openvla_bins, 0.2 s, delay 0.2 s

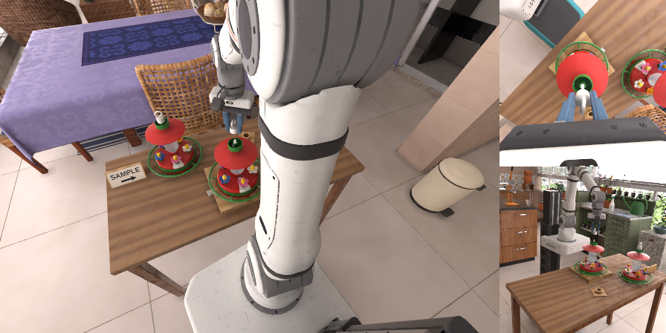R -48 -118 652, -1 62 79, -98 -18 13, 25. Base. Head -31 52. Camera 740, 0 -62 -79

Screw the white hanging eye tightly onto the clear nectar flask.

128 135 137 128 128 128 0 128 128 128 128 128
